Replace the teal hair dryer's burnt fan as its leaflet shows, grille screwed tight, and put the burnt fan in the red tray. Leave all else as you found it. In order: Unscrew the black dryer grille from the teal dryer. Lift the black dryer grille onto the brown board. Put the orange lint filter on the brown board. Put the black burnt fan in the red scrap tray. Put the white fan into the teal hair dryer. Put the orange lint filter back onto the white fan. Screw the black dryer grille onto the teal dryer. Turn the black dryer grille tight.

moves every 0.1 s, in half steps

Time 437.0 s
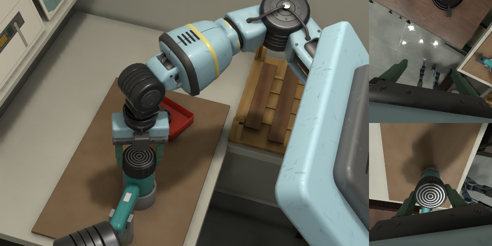C547 R494757457500600500600500501070e561683489 L484717343500600500505500600110e525676278

R498500499498606499500
R500500500498606499500
R500500500498606499500e499492497
R500500500498606499500
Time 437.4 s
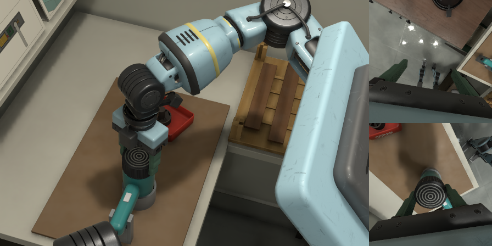C547 R494757457500600500570501429070e561680488 L484717343500600500505500600110e525676278

R500500500498606499500
R501500498498606499500
R501500498498606499500e499494497
R498500499498606499500
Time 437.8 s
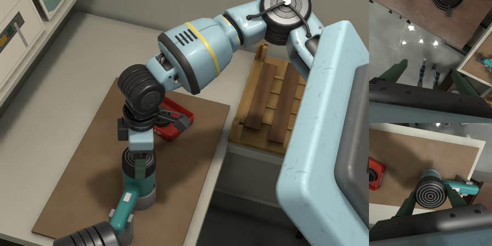C547 R494757457500600501499501400070e560678487 L484718343500600500505500600110e525676278

R498500499496606500500
R498500499497606501500
R500500500497606501500
R498500499497606501500
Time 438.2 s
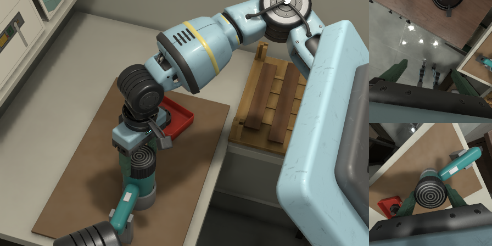C547 R494757457500600501428501431070e560675485 L484717343500600500505500600110e525676278

R498502499497606501500
R498502499499604502500
R498502499499604502500
R497500501499588502500
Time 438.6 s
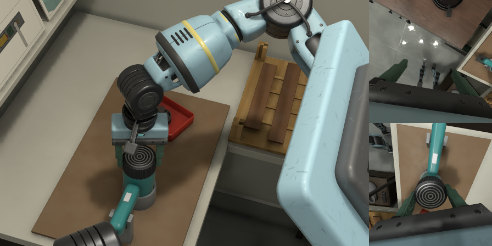C547 R494757456501600501400501503070e559671482 L484717343500600500505500600110e525676278

R497500501499564502500
R497500501499540502500
R497500501501526503500
R499500502501516503500
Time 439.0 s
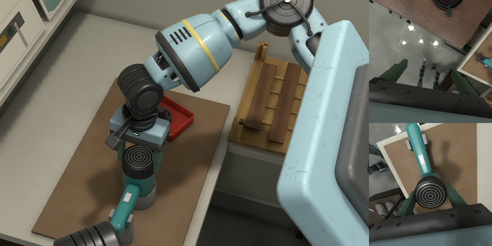C547 R494757456501600500407501536070e559669481 L484717343500600500505500600110e525676278

hold
hold
R497500501500504500500
R497500501500506500500
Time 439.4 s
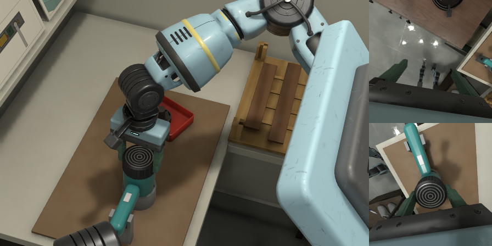C547 R494757456500600500408501538070e559669481 L484717343500600500505500600110e525676278

R497500501502506501500
hold
hold
R499500502500506500500
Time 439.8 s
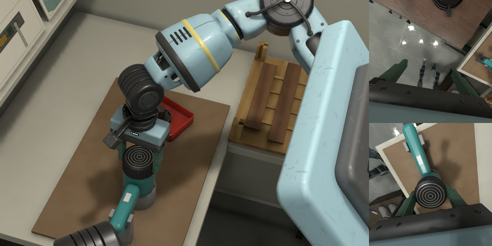C547 R494757456500600500408501540070e559669481 L484717343500600500505500600110e525676278

R499500502500508500500
hold
hold
R497500501501506503500
Re502504504
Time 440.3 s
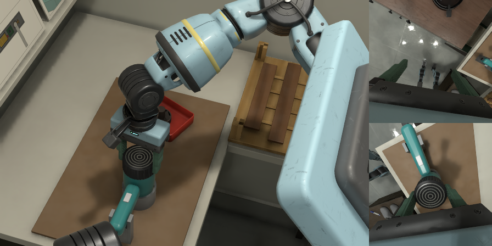C547 R494757456500600500410500543070e559668481 L484717343500600500505500600110e525676278

R496500502500506500500
hold
hold
hold
R500500500500500500500
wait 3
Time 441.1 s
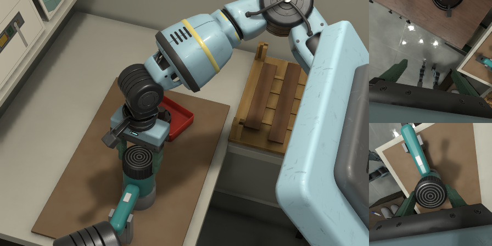C547 R494757456501600500410501543070e559669481 L484717343500600500505500600110e525676278

R500500500500500500516
hold
hold
hold
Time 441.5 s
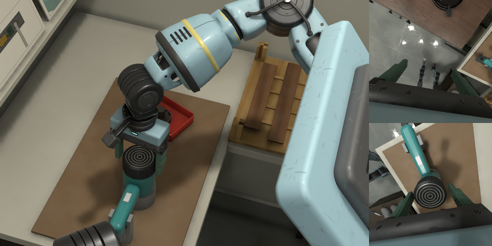C547 R494757456501600500410501543086e559669481 L484717343500600500505500600110e525676278

R500492500500502500500
R499470502502504501500
R499442502501498503500
R500416500499486502500
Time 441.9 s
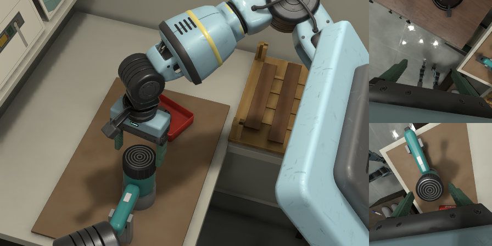C547 R494748457499600500409500542086e561667481 L484718343500600500505500600110e525676278

R501404498500476500500
R500412500501472498500
R500434500501476498500
R500468500
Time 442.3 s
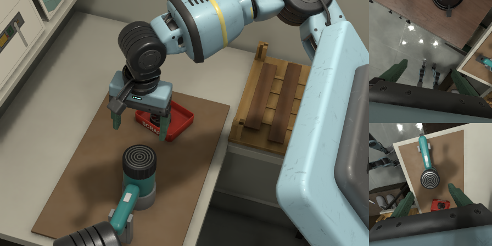C547 R494731457500600500403500526086e566662481 L484717343500600500505500600110e525676278

hold
R500502500500500500500
hold
R500500500
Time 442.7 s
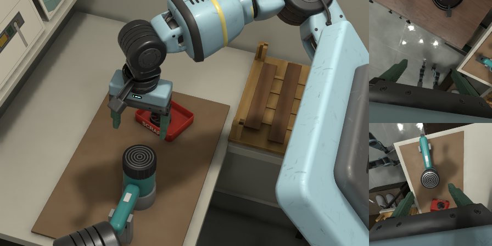C547 R494731456500600500403500525086e566661480 L484718343500600500505500600110e525676278

hold
hold
hold
hold
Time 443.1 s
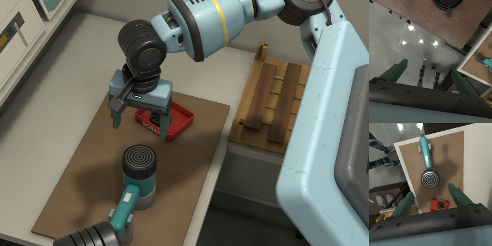C547 R494731456500600500403500526086e566661480 L484717343500600500505500600110e525676278

done
